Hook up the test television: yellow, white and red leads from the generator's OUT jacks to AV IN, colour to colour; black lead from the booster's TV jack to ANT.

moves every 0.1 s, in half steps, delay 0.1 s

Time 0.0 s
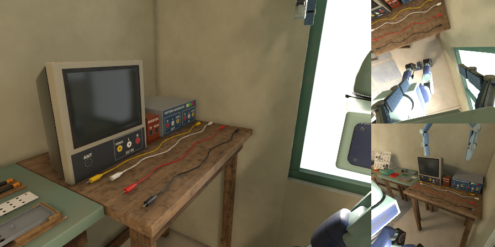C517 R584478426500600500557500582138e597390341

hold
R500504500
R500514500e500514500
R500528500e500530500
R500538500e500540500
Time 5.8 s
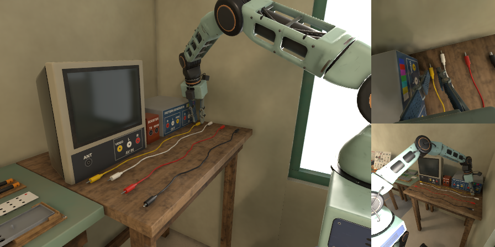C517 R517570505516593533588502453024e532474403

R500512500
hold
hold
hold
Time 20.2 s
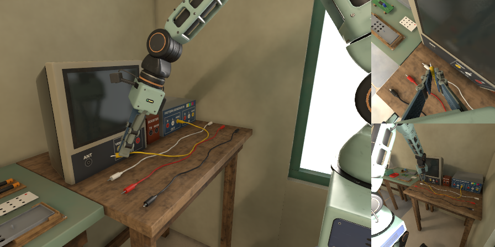C517 R462559395461592498471490595011e553439378

R529496530491576498500
R521498530492574500500
R508508527492566500500
R493520524494552501500
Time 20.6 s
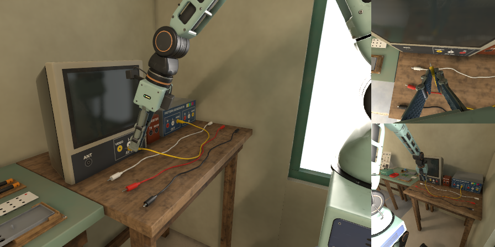C517 R468558401465593513527497596011e552435366

R480528521496536501500
R473528518498524500500
R474520514498512502500
R478510511
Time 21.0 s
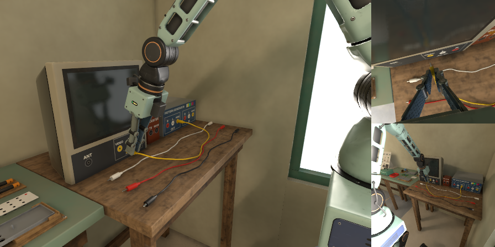C517 R463564406468593519550500587011e544439362

R488502509
R495500503500500500500
hold
hold
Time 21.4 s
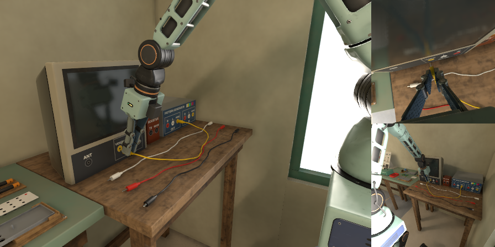C517 R461565407467593519551500586011e541441364

hold
R495496505
R490492510
R490494508
R491498504
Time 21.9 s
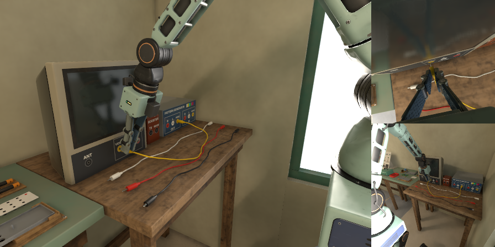C517 R460564409468593519550500586011e541441364

R487498507
R482500510
R478500511
R474498514
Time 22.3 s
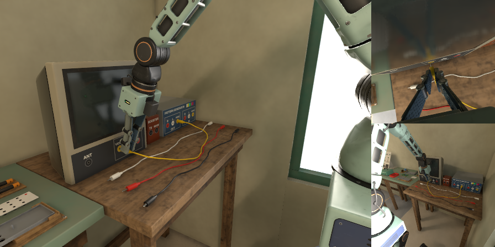C517 R459564409470594517550500586011e540442365

hold
hold
hold
R491494506
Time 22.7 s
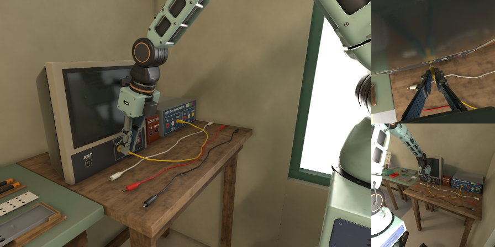C517 R459565409471594517550500586011e539443365

R503496497
R505494497
R503492497
R498494500
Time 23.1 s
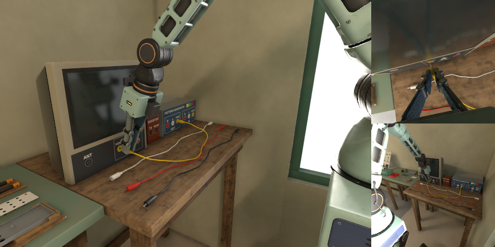C517 R460564408467593519551500586011e541441364

R497498503
R495500503
R495500503
hold
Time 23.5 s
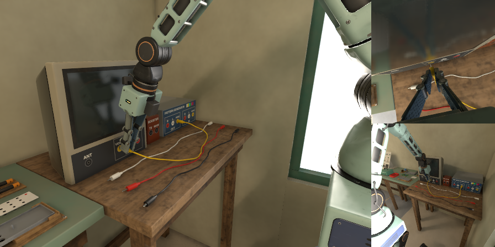C517 R459563409468593519551500586011e541441364

hold
R483498508
R474496514
R467494520
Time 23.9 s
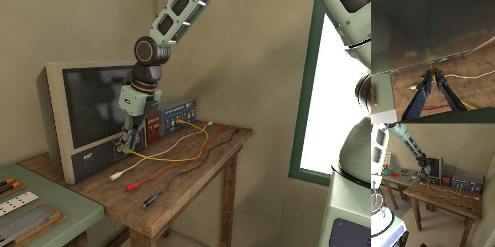C517 R459563409470594518550500586011e540442365

R464490522
R466488522
hold
hold
